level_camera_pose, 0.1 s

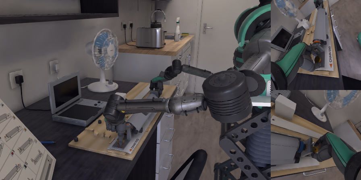R 118 465 1262, -7 99 8, -73 -11 68, 14, tips 15 27 124, 16 67 125, 7 45 63, -10 43 56, -22 42 51. L -56 465 771, 1 100 9, 7 9 -99, 14, tips 15 -26 125, 15 -66 125, 7 -45 63, -11 -43 56, -22 -42 51. Base. Camera 511, 0 33 94, 100 0 0
R530616565493599508427489568014t500500500i500500500m500500500r500500500l500500500 L486616443501600509507509401014t500500500i500500500m500500500r500500500l500500500 B500500500

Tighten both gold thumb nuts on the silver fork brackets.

R530616566491599505409490540017t499498500i500503500r499499501 L486616443498600509540509409017t501502500i500496500m500500501l501500500
